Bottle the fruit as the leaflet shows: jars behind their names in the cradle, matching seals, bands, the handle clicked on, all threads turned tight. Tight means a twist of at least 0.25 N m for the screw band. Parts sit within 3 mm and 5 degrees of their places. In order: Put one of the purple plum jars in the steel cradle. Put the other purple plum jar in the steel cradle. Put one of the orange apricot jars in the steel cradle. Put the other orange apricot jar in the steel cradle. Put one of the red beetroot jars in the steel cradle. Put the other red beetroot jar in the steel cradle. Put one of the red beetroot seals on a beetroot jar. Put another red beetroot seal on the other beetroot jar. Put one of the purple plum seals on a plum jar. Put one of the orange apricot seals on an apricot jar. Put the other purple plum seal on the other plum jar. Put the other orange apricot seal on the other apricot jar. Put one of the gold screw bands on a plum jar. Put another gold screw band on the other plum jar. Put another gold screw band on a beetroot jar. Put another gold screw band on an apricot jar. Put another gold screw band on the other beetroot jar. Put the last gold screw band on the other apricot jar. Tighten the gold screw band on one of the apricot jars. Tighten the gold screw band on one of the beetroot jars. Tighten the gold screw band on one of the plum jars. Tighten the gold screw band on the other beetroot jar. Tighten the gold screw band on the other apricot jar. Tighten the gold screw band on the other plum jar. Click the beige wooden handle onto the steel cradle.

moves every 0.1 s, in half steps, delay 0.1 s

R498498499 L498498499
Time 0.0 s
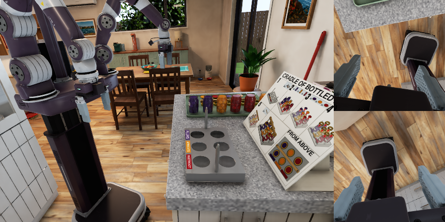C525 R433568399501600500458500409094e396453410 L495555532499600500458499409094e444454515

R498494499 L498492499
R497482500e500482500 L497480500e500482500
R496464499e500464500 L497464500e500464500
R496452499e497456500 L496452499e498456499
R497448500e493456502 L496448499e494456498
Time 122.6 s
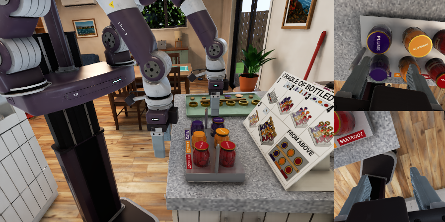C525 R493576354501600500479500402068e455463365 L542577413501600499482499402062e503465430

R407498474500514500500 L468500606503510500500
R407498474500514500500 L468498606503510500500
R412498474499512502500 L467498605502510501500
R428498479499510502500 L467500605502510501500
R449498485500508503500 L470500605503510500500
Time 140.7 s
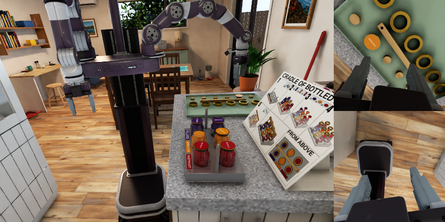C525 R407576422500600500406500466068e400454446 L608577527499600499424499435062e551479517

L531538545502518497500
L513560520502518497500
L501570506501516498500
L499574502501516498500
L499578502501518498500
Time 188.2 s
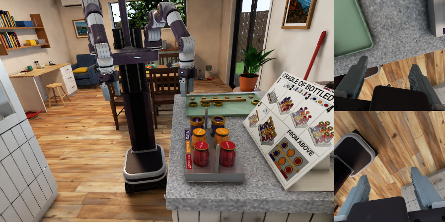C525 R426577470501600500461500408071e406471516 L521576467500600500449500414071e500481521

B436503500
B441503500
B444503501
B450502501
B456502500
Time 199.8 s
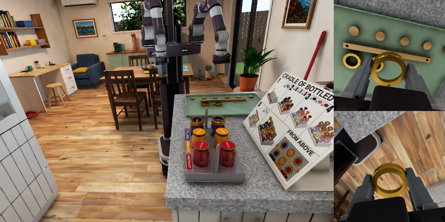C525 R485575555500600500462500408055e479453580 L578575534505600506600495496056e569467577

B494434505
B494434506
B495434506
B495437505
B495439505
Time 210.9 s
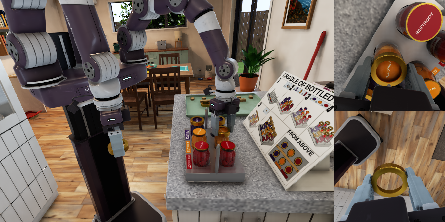C525 R464575354500600500530500405055e441453368 L547591393498600492406495466056e516478423

L494508505502604501500
L494508505502606501500
L494508505503606500500
L495508506503604500500
L495508506502604501500
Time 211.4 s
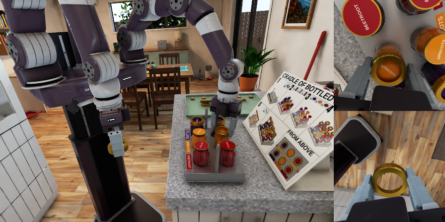C525 R463575354500600500530500405055e441453368 L547591393493600498427496568056e516480421

L496508505502606501500
L496508505503606500500
L496508505503606500500
L498508503503598500500
L498508503503562500500
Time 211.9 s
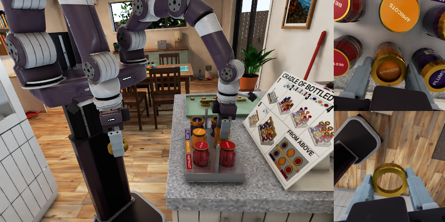C525 R463575354500600500530500405055e441453368 L547592394495600505517496598056e515481419

hold
hold
hold
L498504503502502501512
L498500503502504501500
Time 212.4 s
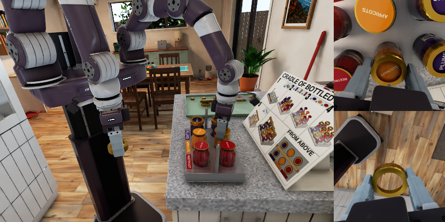C525 R463575354500600500530500405055e441453368 L547592394497600506543496590056e515481419

hold
L496494502
L496482502
L498466503500496497500
L499442504495484496500
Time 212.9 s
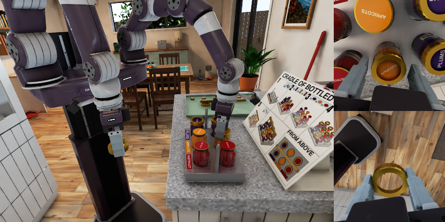C525 R464575354500600500530500405055e441453368 L547589394497600507544495590068e514480419

L499426512491470496500
L501442546492462494500
L504468578494456495500
L505488601497452498500
L506496609500452500500
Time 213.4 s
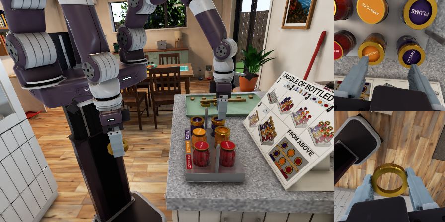C525 R463575354500600500530500405055e441453368 L548576406500600500513500599068e511465429

L505498614500452500500
L504500612502454501500
L502500614502452501500
L504498615502452501500
L504498612503454500500
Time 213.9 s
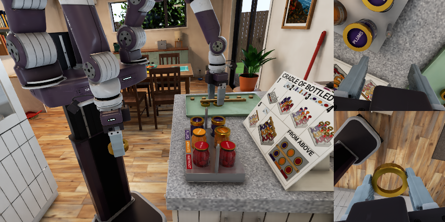C525 R464575354500600500530500405055e441453368 L550576436500600499467501595068e514460446

L504500612503452500500
L504500612503452500500
L504498615503452500500
L504498612503454500500
L504500612502454501500
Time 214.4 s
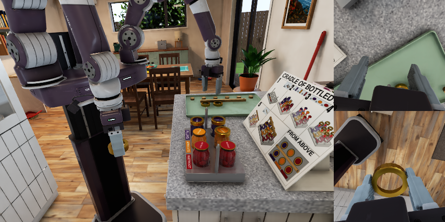C525 R464575354500600500530500405055e441453368 L551576467500600499429501571068e515459464

L505498614502452501500
L504498615503452500500
L502500614503454500500
L502500611503452500500
L502506601503452500500
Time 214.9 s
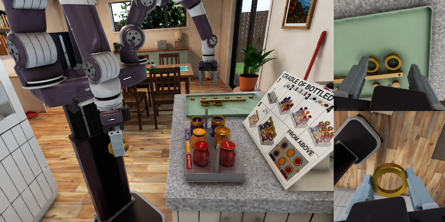C525 R464575354500600500530500405055e441453368 L553577498500600499406500533068e516462483

L502516584503454500500
L501540553503452500500
L500562523501452498500
L498572506501454498500
L499574502501454498500
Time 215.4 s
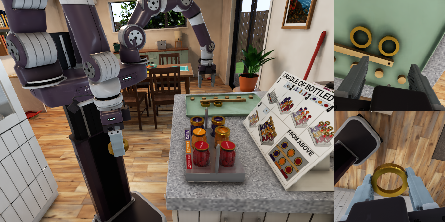C525 R464575354500600500530500405055e441453368 L554587513500600499401500489068e518471494

L498576499501452498500
L497574500501454498500
L497560500501462498500
L497544500501472498500
L497524498501484498500
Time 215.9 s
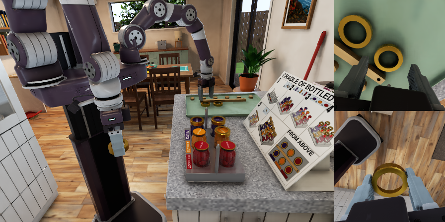C525 R464575354500600500530500405055e441453368 L554606513500600500413500451068e523487497

hold
hold
hold
hold
hold
L499502502
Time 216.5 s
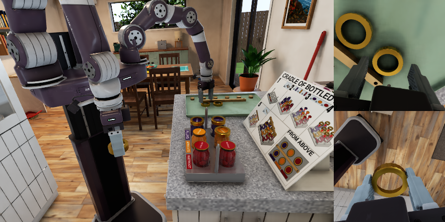C525 R464575354500600500530500405055e441453368 L554608513500600500415500447068e524490497

L498508503
L498516503
L498522503
L498522503500500500500
L497520500
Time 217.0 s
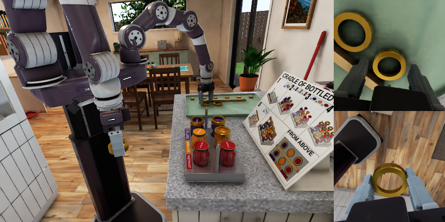C525 R464575354500600500530500405055e441453368 L555613513500600500415500447068e525493498

L497514500
L497508500500500500479
hold
L498498499500502500500
hold
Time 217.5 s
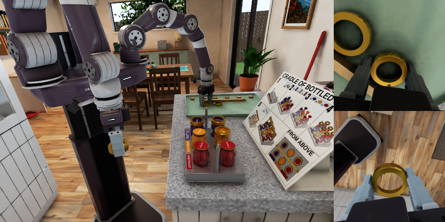C525 R464575354500600500530500405055e441453368 L555616514500600500415500447056e525497498

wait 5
L496498499
hold
hold
hold
L498488499
L498474499501498498500
L496452499501490498500
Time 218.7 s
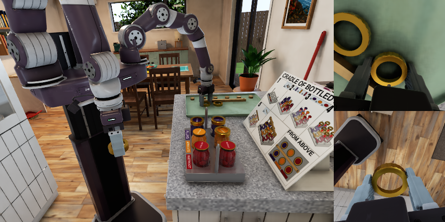C525 R464575354500600500530500405055e441453368 L555615513500600500415500448056e525496498

L496428499500478500500
L497406500499462502500
L497394500497452500500
L497390500497448500500
L498392496499446502500
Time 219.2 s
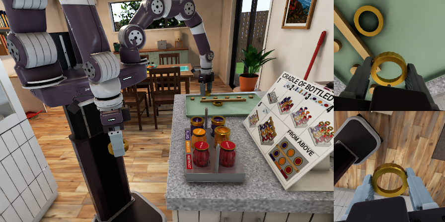C525 R464575354500600500530500405055e441453368 L554595513501600500432501427056e521478496

L496412475499446502500
L495438446499446502500
L494468418499446502500
L492490397497446500500
L494498388498446499500
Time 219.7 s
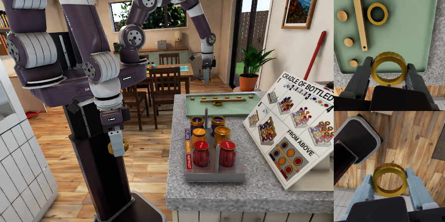C525 R464575354500600500530500405055e441453368 L554575503500600501477501403056e515462486

L492498387497446500500
L490498386497446500500
L491498388496446499500
L492498387497446498500
L490498386497446500500
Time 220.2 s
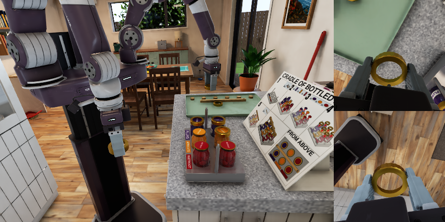C525 R464575354500600500530500405055e441453368 L552575473500600501528501404056e515458469

L490498386497446500500
L490498386497446500500
L492498387496446499500
L492498387497446498500
L490498386498446499500
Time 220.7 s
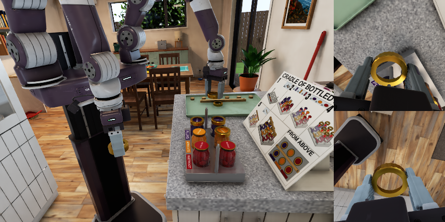C525 R464575354500600500530500405055e441453368 L550575442500600501571501430056e514459451

L491498388497446500500
L491498388496446499500
L491498388496446499500
L492498387497446500500
L491498388497446500500
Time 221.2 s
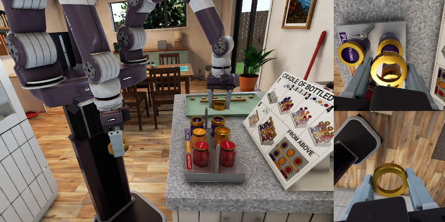C525 R464575354500600500530500405055e441453368 L548575412500600501597500475056e511462433

L492498387498446499500
L492500387498446499500
L491502391497446498500
L492506404497448498500
L495514436497458500500
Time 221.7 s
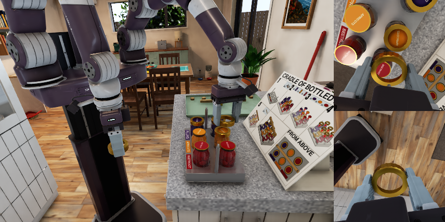C525 R464575354500600500530500405055e441453368 L546575381500600501597500525056e509472417

L497518468497470500500
L498512489498484499500
L498504499
hold
hold
